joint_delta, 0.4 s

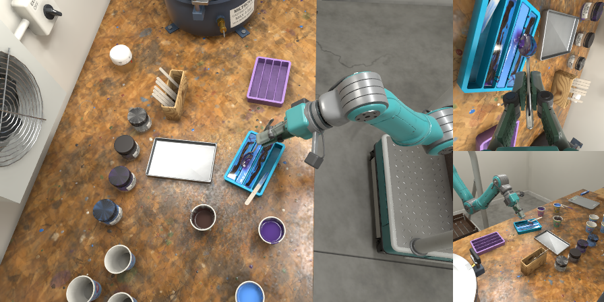R joints -18 31 104 -7 -89 95, 1014 199 89, 71 9 -69, 68 14 72, 6. Camera 1029 524 719, 10 -41 -91, -99 -13 -5

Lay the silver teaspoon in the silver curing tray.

R618551397820436643498
